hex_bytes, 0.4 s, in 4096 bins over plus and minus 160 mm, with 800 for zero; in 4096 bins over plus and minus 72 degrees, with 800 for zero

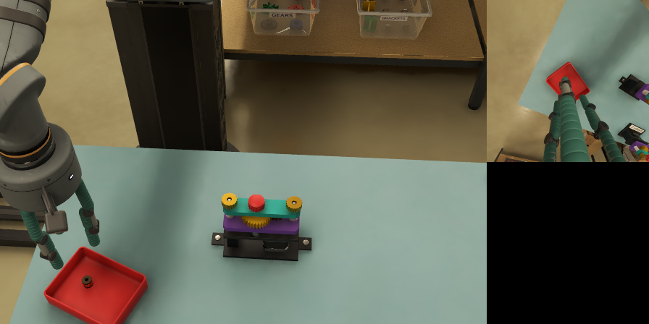R -268 726 477, 0 100 0, 36 0 93, 53. Base. Camera 857, -2 76 65, 100 2 0

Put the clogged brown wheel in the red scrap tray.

8067FE7FC7FC8028012B4800800800
